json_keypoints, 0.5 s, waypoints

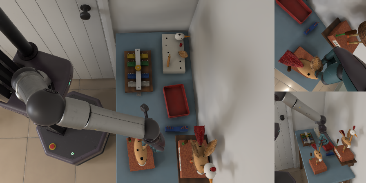R 559 -55 1046, -38 -35 -86, 79 36 -49, 0, tips 16 37 124, 16 57 125, 7 45 62, -10 43 56, -22 42 50. Base. Camera 569 -197 2178, -10 29 -95, 95 32 0
{"arm": {"points": [604.0, -13.3, 1149.5, 550.9, -58.6, 1051.4, 566.7, -51.4, 1041.6], "thumb": [15.6, 37.4, 123.8], "index": [16.0, 57.1, 124.9], "middle": [6.6, 45.2, 62.4], "ring": [-9.9, 43.0, 56.0], "little": [-22.0, 42.1, 50.5]}, "base": [0.0, 0.0, 0.000]}

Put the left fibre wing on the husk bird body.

{"arm": {"points": [603.3, -15.5, 1142.6, 550.9, -58.2, 1042.9, 567.0, -51.1, 1033.4], "thumb": [17.0, 46.4, 120.8], "index": [17.1, 47.7, 121.7], "middle": [6.6, 45.2, 62.3], "ring": [-10.2, 42.4, 55.9], "little": [-21.5, 41.6, 50.8]}}
